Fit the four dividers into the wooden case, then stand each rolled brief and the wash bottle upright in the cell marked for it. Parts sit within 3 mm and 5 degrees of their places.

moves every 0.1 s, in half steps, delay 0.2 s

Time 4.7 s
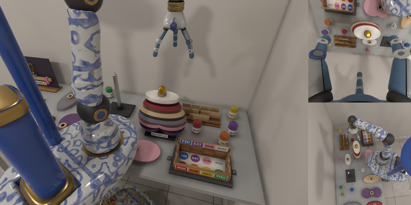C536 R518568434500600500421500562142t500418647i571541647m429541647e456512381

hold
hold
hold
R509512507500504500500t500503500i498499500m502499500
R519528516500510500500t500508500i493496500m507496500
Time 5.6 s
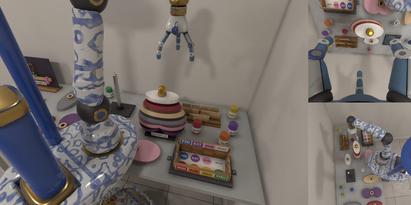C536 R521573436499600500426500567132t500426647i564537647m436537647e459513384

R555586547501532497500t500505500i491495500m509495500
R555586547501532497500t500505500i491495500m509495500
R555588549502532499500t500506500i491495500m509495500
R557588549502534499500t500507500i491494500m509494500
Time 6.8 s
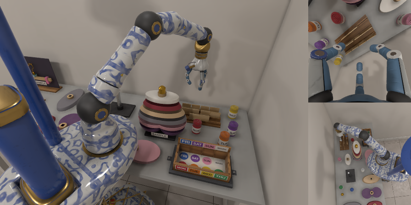C536 R555628467499600499487501599062t500454647i530518647m470517647e495542418

R530604529501534497500t500512500i496497500m504498500
R522600519501534497500t500511500i497498500m503498500
R514578509501526497500t500504500i498499499
R506552504501518497500t500505498i490495496m510494496
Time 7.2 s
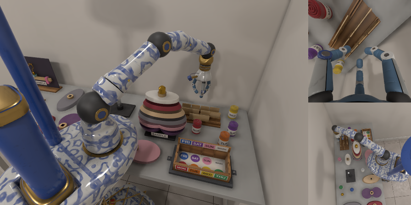C536 R563649474499600499511501599034t500469647i519511647m481511647e503562426

R501524502t500502500i499500500m501500500
R500508500502502499500t500504501
hold
Rt500502499i498498499m502498499
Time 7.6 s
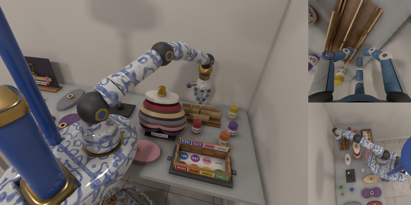C536 R565661476500600499524501597021t500476646i514508645m486508645e505570428

Rt500502499i501500500m499500500
Rt500501500
R501504497i500501500m501500500
R502514495t500505498i493496497m507496497
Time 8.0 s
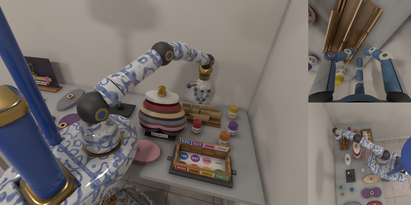C536 R565661476500600500524500597022t500479646i516509646m484509646e505570428

R502528495t500501500i499500500m501500500
R504540494t500506498i494497498m505497498
R503542497t500499501i503502502m497502502
R501532497t500501500i498499500m502499500
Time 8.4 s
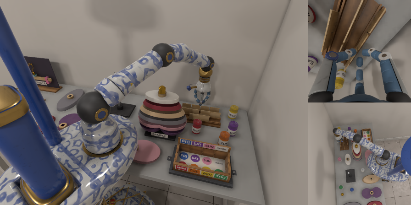C536 R566665475500600500524500597017t500482646i513508645m487508645e506571428

R500518500t500498501i504502502m497502502
R500508500t500499501
hold
hold
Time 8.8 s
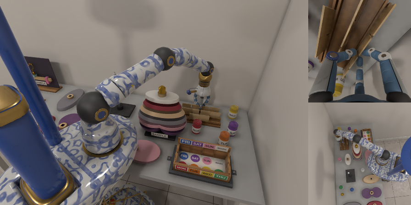C536 R566671475500600500524500597017t500482646i514508646m486508646e507575428

Rm499500500
Rt500505500i496497500m504497500
hold
Rt500505500i495497500m505497500
Rt500505500i495497500m505497500
Rt500505500i495498500m505497500
